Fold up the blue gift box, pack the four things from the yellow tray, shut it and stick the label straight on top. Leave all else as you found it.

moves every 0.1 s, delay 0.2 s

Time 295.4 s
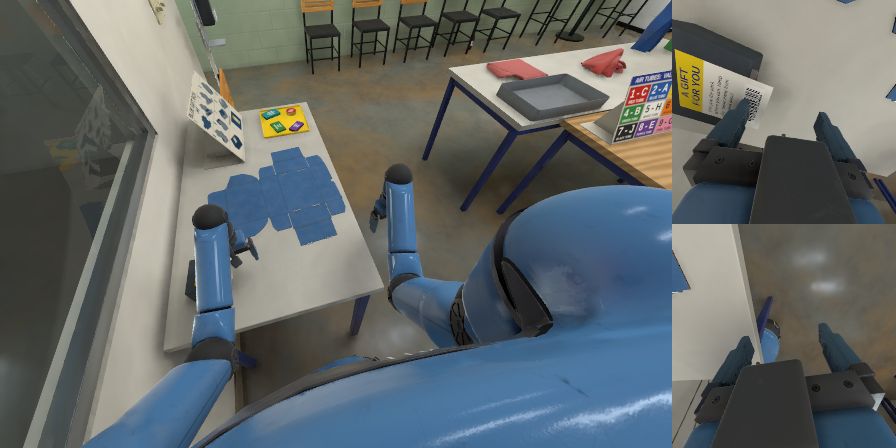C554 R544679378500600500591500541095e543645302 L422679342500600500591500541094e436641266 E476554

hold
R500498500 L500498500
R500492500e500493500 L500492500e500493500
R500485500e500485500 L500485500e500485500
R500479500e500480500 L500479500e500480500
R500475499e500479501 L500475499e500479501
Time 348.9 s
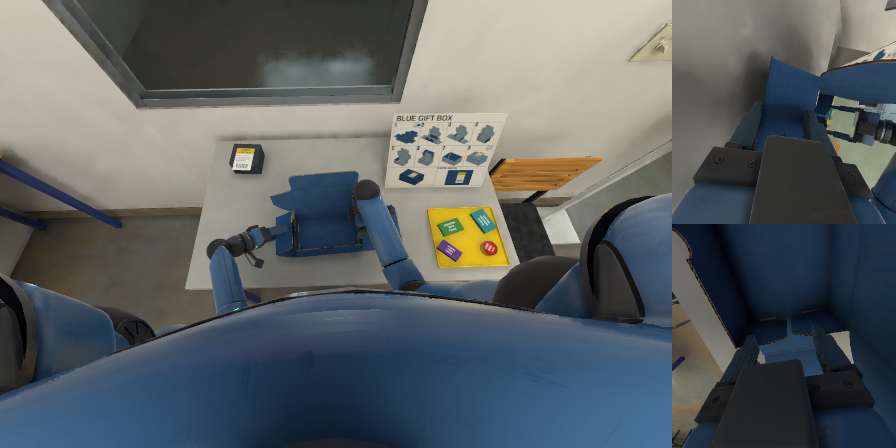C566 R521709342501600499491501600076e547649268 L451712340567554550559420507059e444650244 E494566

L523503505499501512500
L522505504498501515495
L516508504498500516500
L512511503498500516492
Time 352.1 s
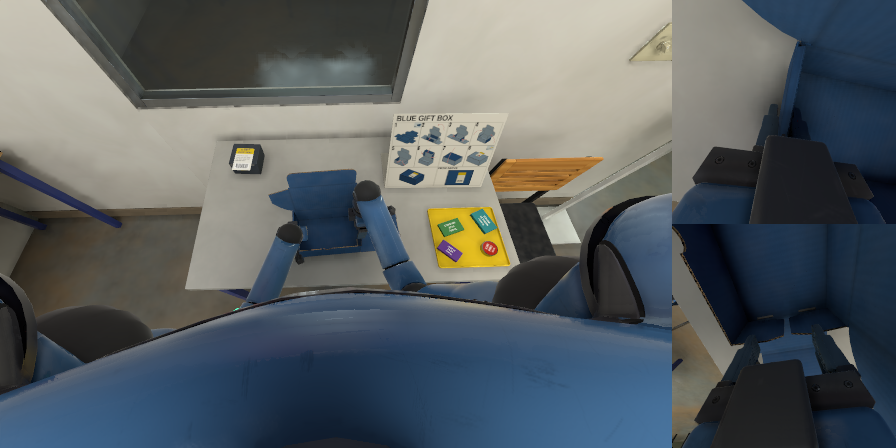C566 R521709341500600500491500600076e547649266 L460724341493591540599503510017e444650243 E494566

L499504499501499503492
L499504500501499503492
hold
hold
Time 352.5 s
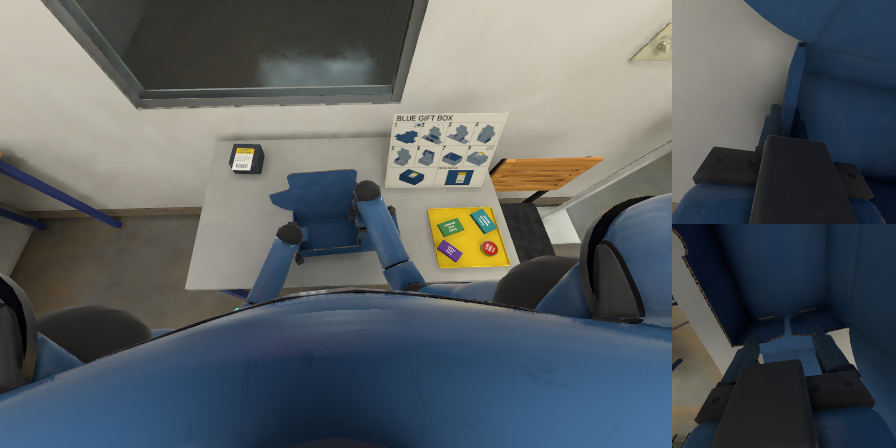C566 R521709341500600500491500600076e547649266 L460724340493591540599503510015e444650242 E494566

hold
R500501501
hold
hold
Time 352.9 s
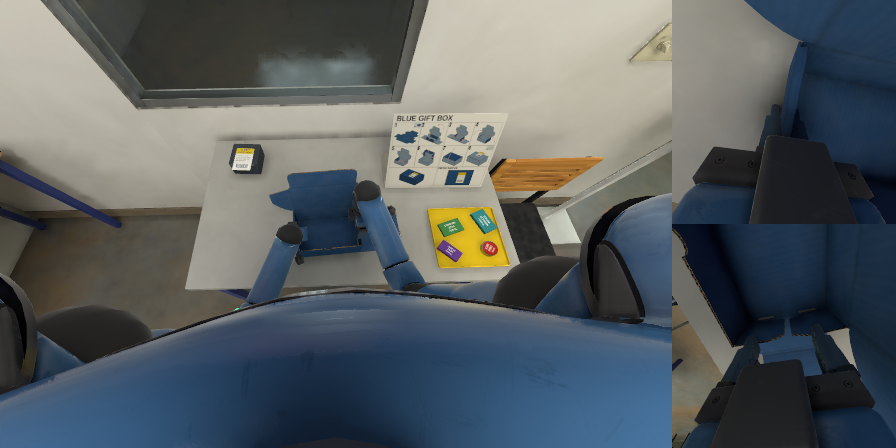C566 R521709341500600500491500600076e547649266 L460724340493591541599503510014e444650242 E494566

R501501502
hold
R500501501
L498503500500499503500
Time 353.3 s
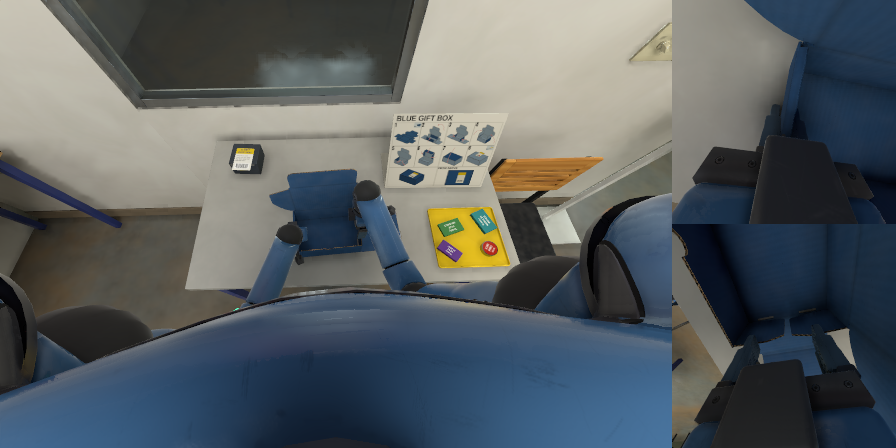C566 R521709342500600500491500600077e547649266 L460724340493591541599503510014e444650242 E494566

L498506500500499503506
L498509499
L498513499
L498517498
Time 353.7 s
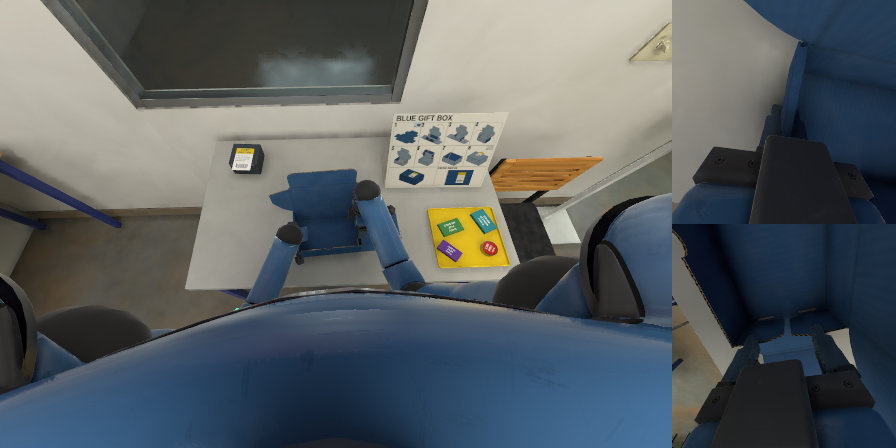C566 R521709342500600500491500600076e546649266 L460724341493591541599503510014e444650243 E494566

L497521498
L497523498501499503506
L497522498
hold
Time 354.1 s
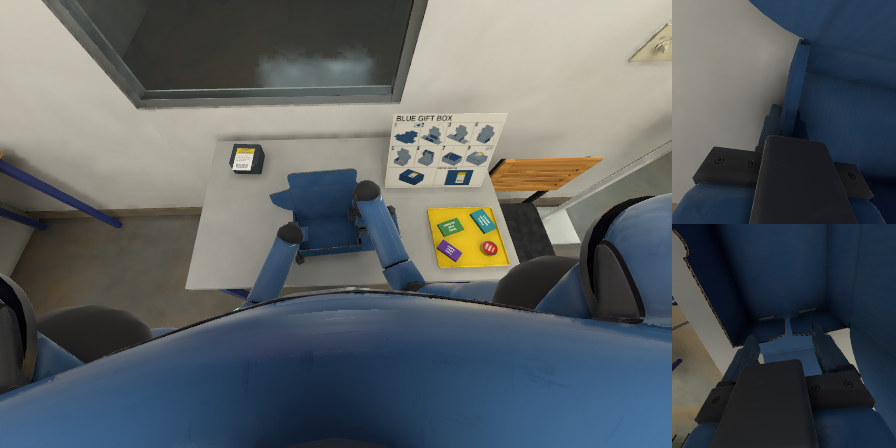C566 R521709342500600501491499600076e546649267 L460726341492592540599504510016e444650245 E494566

hold
hold
R503487499 L497517499502499503490
R506475497499502501490 L498514499
